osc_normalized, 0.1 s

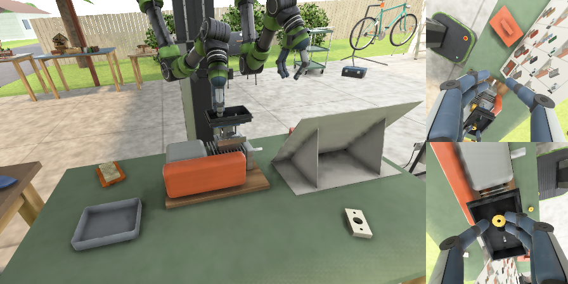R 587 -32 259, 0 0 -100, -98 17 0, 27, tips 0 -23 146, 12 21 146, -12 21 147. L 514 256 330, 0 -1 -100, 88 47 0, 27, tips 0 23 145, 12 -21 146, -12 -22 146. Base. Camera 1222 -173 532, -84 15 -52, 21 98 -6

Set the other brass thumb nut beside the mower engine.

[-0.001, 0.000, -0.005, 0.000, 0.000, 0.000, 0.57, 0.000, 0.000, 0.000, 0.000, 0.000, 0.000, 0.000, 0.000, 0.000, 0.000, 0.000, 0.000, 0.000, 0.000, 0.000, 0.58, 0.000, 0.000, 0.000, 0.000, 0.000, 0.000, 0.000, 0.000, 0.000, 0.000, 0.000, 0.000]
